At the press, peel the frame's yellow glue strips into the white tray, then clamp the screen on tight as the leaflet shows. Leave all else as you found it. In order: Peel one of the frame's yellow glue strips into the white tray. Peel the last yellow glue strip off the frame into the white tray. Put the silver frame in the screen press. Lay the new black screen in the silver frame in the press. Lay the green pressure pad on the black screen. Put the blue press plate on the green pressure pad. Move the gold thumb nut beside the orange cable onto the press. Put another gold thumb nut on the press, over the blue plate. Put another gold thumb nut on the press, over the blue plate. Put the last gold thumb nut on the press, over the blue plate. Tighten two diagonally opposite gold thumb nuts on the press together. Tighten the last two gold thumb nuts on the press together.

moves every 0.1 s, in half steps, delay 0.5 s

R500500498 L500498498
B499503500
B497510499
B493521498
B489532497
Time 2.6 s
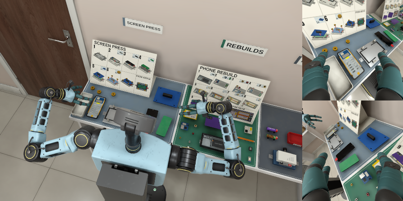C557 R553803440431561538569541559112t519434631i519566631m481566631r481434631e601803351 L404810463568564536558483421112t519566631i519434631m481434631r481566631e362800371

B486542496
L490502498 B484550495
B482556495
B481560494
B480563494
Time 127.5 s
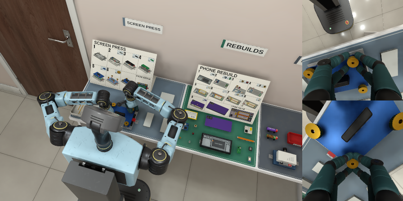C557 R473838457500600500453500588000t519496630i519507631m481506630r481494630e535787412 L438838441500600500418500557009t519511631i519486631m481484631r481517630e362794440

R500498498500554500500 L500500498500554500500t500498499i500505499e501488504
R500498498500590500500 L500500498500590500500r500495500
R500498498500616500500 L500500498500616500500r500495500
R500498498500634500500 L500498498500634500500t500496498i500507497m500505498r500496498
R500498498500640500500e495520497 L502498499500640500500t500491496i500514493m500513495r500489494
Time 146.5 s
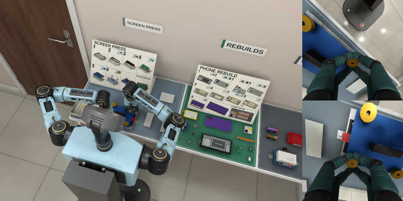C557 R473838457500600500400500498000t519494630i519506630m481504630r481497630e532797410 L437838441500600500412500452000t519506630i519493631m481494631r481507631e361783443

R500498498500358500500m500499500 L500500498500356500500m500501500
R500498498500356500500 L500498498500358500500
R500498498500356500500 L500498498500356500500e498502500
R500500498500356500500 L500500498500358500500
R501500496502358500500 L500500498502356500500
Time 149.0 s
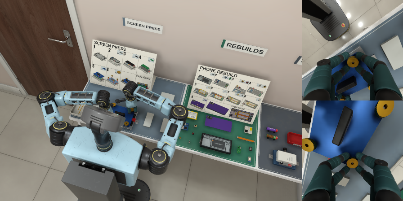C557 R473838457500600500473500596013t519485631i519515631m481515631r481485631e536781412 L437838441500600500431500572014t519515631i519485631m481486631r481515631e362793441

hold
hold
L500500498
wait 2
Rt500505500i500495500m500495500r500506500 L502502499t500494499i500504500m500505500r500495500
R502500499
R502500499500502502500t500506500m500495500 Lt500495500
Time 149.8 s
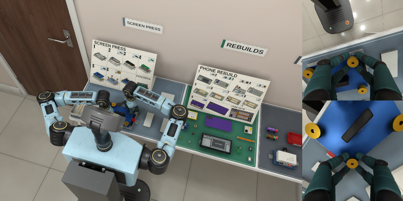C557 R473838457500600500452500588013t519485631i519515631m481515631r481485631e535780412 L437838441500600500417500555014t519515631i519485631m481486631r481515631e362792441

Rt500506500i500495500m500495500r500506500 L500500498500502500500t500496500i500504500m500505500r500495500
R500500498500504500500t500506500i500495500m500495500r500501500 L500500498500504500500t500496500i500504500m500505500r500495500
R500500498500510500500i500495500m500495500 L500500498500510500500t500495500m500505500r500495500
R500500498500530500500t500502499i500499499m500498499r500504498 L500500498500530500500i500504500m500504500r500495500
R500500498500556500500t500506496i500492496m500492496r500511495 L500498498500556500500t500497499i500504499m500505498r500495498
R501500496500590500500t500510494i500485492m500486492r500518492e498512500 L500498498500590500500t500492496i500512495m500513494r500487494
R500498498500616500500t500511494i500485492m500485492r500517492 L501500496500616500500t500487493i500519490m500520489r500480489
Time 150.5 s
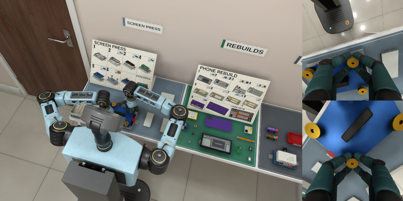C557 R473838457500600500452500588002t519492631i519510631m481510631r481490632e536781412 L437838441500600500417500555004t519509631i519489631m481490631r481510631e362793441

R499498498500634500500t499509496i500487494m500487494r500514494 L501500496500634500500i500520490m500520489r500479489
R501498496500640500500t499508497i500488494m500486493r500514493 L500498498500640500500i500519490
R499498496500642500500t499509495i500486492m500484491r500516491 L500498498500644500500
R500498498500644500500t500510495i500485492m500482490r500518490 L500498498500644500500
R500498498500644500500 L502498499500644500500
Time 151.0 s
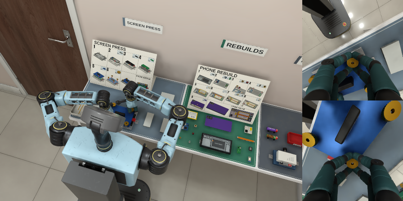C557 R473838457500600500479500598000t519495631i519506630m481506630r481494630e536781412 L437838441500600500435500576000t519505631i519492631m481494631r481507631e362792441

R499498498500644500500 L502498499500644500500
R499498498500642500500 L502498499500642498500e501484504
R500498498500642500500 L500498498500642498500
R500498498500644500500 L500498498500644500500
R500498498500644500500e494518499 L500498498500644500500
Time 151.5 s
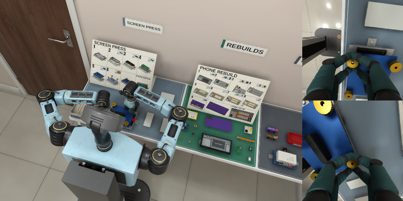C557 R473838457500600500570501571000t519497629i519504629m481506630r481496630e535783412 L437838441500600500529501596000t520502629i519495630m481495631r481506631e362790441

R500498498500644500500 L502498499500644500500
R500498498500644500500 L500498498500644500500
R499498498500644500500 L500498498500644500500
R500498498500642500500 L500498498500644500500
R500498498498642500500 L502498499498642500500
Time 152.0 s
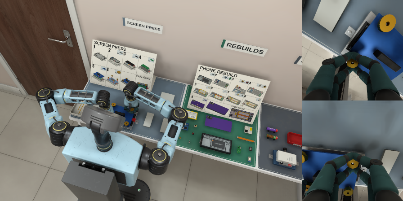C557 R473838457499600500597500476000t519498629i519504630m481506630r481496630e535786412 L437838441500600500597500523000t520501629i519494630m481495631r481506631e361787442

R500496498498642500500 L500498498498642500500
R500498498498644500500 L502498499498642500500
R499498498500644500500 L503498497500644500500
R499498498500644500500 L503498497500644500500e501486504
R500498498500644500500 L501498496500644500500t499493496i500515492m500517491r500482490
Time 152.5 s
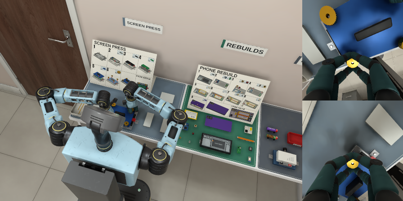C557 R473838457499600500528500404000t519498629i519504630m481506630r481496630e535789411 L437838441499600500569501428000t520501629i519494630m481495631r481506631e362786442

R500496498500644500500 L500498498498644500500t499492496i500516491m500518490r500481490
R500498498500636500500 L500498498498636500500t499491496i500517491m500519490r500480489
R500496498500596500500 L500498498498598500500
R500498498500552500500
Lt499493497i500515493m500516492r500482491
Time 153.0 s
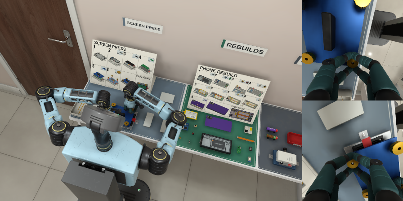C557 R473839457500600500431500427000t520498629i519505630m481506630r481496630e534793410 L437838441499600500473500404000t520501629i519494630m481495631r481506631e362784443

Rt499506497i500490495m500488494r500512494 Lt499495498i500512494m500514493r500485493
hold
hold
Rt499505498i500492496m500489495r500510495 Lt499497498i500510495m500512494r500487494
R500496498500494500500t499498500i500499499m500497498r500502498 L501498496502494500500t499503500i500502498m500503497r500495497
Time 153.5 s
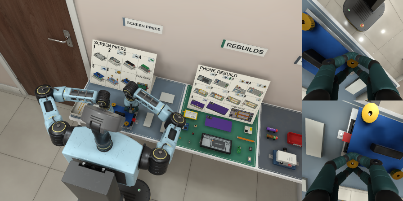C557 R473838457500600500400500501000t520498630i519504630m481506630r481496630e533796410 L437838441500600500411500455000t519501629i519494630m481496631r481506631e361782443

R500496498500470500500t499491501i500507501m500505500r500493500e498500501 L501498496502470500500t499511501i500494500m500494499r500505499
R500498498500440500500t499488501i500510501m500508500r500491500 L500498498500440500500t500513502i500490501m500491500r500508500
R500498498500406500500t499488502i500511502m500507501r500491501 L500498498500406500500t500513502i500489502m500490501r500508500
R500498498500380500500t500491501i500508501m500505501r500492501 L500498498500382500500t500509501i500491501m500491501r500507500
R502498499502366500500t500497500i500503500r500497500 L500500498502366500500t500502500i500497500m500496500r500503500
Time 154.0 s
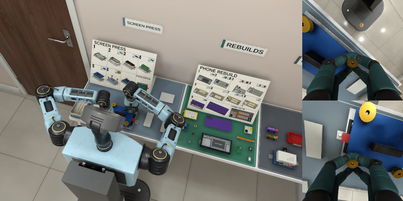C557 R473838457500600500400500503000t519497630i519504630m481507630r481495630e533796410 L437838441500600500410499456000t519501630i519495630m481495631r481506632e361782443

R503498497502360500500t500501500 L500500498502360500500m500499500r500501500e500502500
R501500496502358500500r500501500 L501500496502356500500t500498500i500502500m500501500
R501500496500356500500 L501498496500356500500
R500500498500356500500 L501498496500356500500t500499500i500501500m500501500
R500498498500356500500 L500498498500358500500
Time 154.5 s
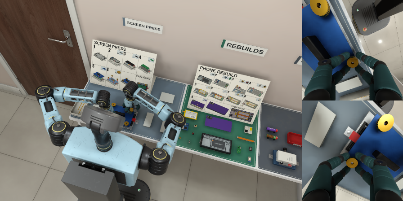C557 R473838457500600500409500458014t518484631i519514631m481514631r481486631e533794410 L437838441500600500439499421015t519516631i519485631m481486631r481514631e362783443

R500498498502358500500 L500500498502358500500
R500498498502358500500 L500500498502358500500
R500498498502358500500 L501500496502356500500
R500498498500356500500 L502498499502356500500
R500498498500356500500 L500498498502356500500
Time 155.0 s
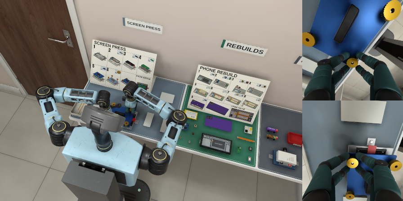C557 R473838457500600500489500401013t518485631i519515631m481514631r481485631e534790411 L437838441500600500537500407013t519515631i519485631m481485631r481515631e362784443

R501500496500356500500 L500498498500358500500e502506499
R501498496502358500500 L500498498500358500500
R500498498502358500500 L500500498500358500500
R500498498502358500500 L500500498500356500500
R502500499500356500500 L500500498502356500500
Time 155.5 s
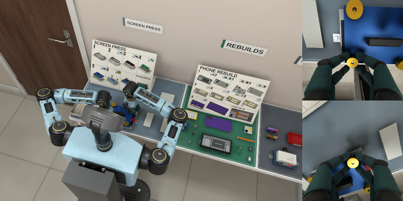C557 R473838457500600500580500440013t518485631i519515631m481514631r481485631e535787412 L437838441500600500599500485013t519515631i519485631m481485631r481515631e361787442

R502498499500356500500 L501500496500356502500
R502500499500356500500 L502498499500358500500e504510499
R500498498500358500500 L502498499500358500500
R500498498500358500500 L500498498502356500500
R500498498500358500500 L500498498500356500500
